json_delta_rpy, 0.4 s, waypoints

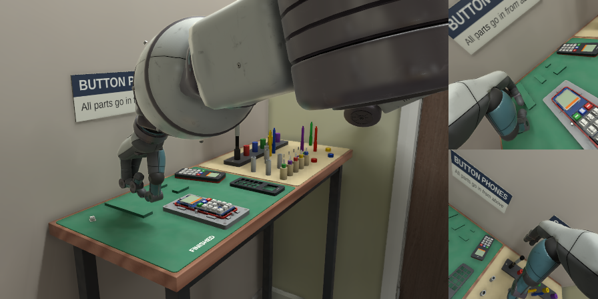R 711 -82 1059, 0 0 -100, 100 0 0, 119, tips 21 -14 152, 30 130 154, 6 130 155. L 755 346 850, 0 0 -100, -96 27 0, 1, tips 24 -42 133, 27 -74 135, 9 -54 92. Camera 254 901 1146, 47 -84 -25, -87 -49 -1

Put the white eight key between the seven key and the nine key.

{"right": {"position": {"x": 0.2, "y": 0.0, "z": -0.1}, "rotation": {"roll": 0.1, "pitch": 0.1, "yaw": 0.0}}, "left": {"position": {"x": 80.7, "y": 53.0, "z": -11.3}, "rotation": {"roll": 0.0, "pitch": -0.2, "yaw": -9.9}, "thumb": {"thumb_x": 0.0, "thumb_y": 0.1, "thumb_z": 0.0}, "index": {"index_x": 0.0, "index_y": -0.4, "index_z": -0.1}, "middle": {"middle_x": 0.0, "middle_y": -0.3, "middle_z": -0.3}}}
